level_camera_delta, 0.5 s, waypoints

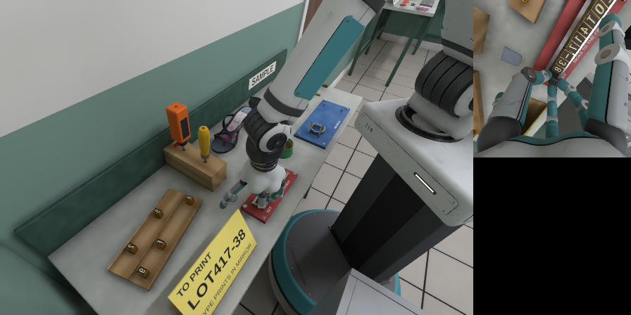R 83 523 380, 7 99 11, 55 6 -83, 12, tips 0 -14 147, 98 -32 141, 9 12 147, -7 10 146, -98 -31 140. Base. Camera 1379, 2 71 71, 100 -4 0

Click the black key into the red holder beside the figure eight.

R500504500500500500488t500505498i500500500m498494497r502498499l500500500 B500500500
